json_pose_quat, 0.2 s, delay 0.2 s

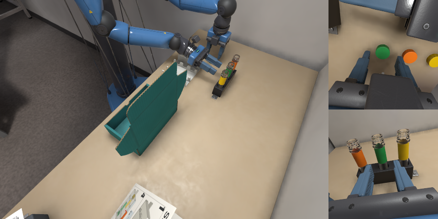R 583 18 84, 98 -2 -21, -2 -100 0, 43. L 520 142 52, 0 0 -100, -100 2 0, 55. Base. Camera 731 -566 617, -33 43 -84, 82 58 -3
{"right": {"position": [0.583, 0.018, 0.084], "rotation": [0.006, 0.777, -0.005, 0.629], "gripper": 0.043}, "left": {"position": [0.520, 0.142, 0.052], "rotation": [0.000, -0.702, 0.712, 0.003], "gripper": 0.055}, "base": [0.000, 0.000, 0.000]}

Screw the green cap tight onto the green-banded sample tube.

{"right": {"position": [0.591, 0.020, 0.082], "rotation": [0.005, 0.778, -0.004, 0.629]}, "left": {"position": [0.521, 0.142, 0.042], "rotation": [0.001, -0.702, 0.712, 0.002]}}
